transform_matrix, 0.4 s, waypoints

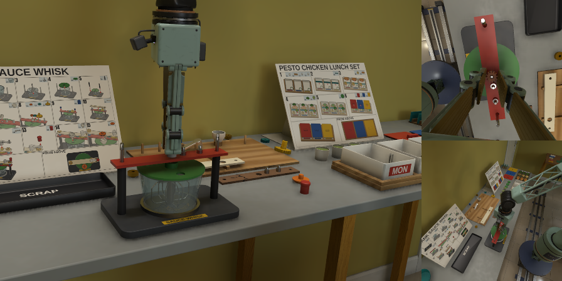R 253 -596 1026, 0 0 -100, -27 -96 0, 26. Base. Camera 651 259 1303, -48 -83 -28, -87 48 6
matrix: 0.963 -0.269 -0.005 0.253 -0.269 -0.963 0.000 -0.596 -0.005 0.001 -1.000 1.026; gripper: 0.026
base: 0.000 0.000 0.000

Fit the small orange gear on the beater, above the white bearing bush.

matrix: 0.963 -0.269 -0.004 0.253 -0.269 -0.963 0.000 -0.596 -0.004 0.002 -1.000 1.022; gripper: 0.000
